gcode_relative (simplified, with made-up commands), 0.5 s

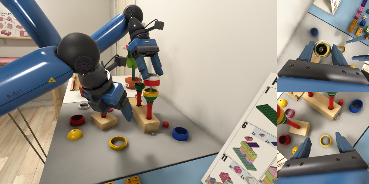R 423 -125 121, 39 42 -82, 73 -68 0, 75. L 562 -56 219, 19 -50 -84, -94 -33 -2, 55. Base. Camera 347 -536 339, 31 89 -34, 95 -31 4

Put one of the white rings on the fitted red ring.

T2 G91 G1 X1.5 Y2.4 Z-20.9 A-0.7 B2.7 C0.0 S44.8
